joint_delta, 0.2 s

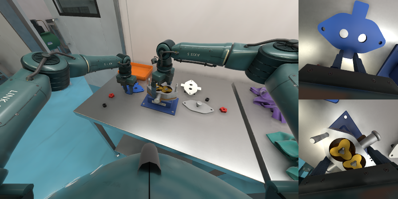R joints 100 18 -101 77 -79 84 13, 526 -67 94, 0 0 -100, 69 -72 0, 110. L joints 95 12 -118 49 -68 73 12, 613 135 12, 1 0 -100, -35 -94 -1, 29. Torso joints 367. Base. Head 0 45. Camera 111 0 437, 71 0 -70, 0 -100 0

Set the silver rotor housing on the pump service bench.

R501500500500500501500460 L500500500500500500500517
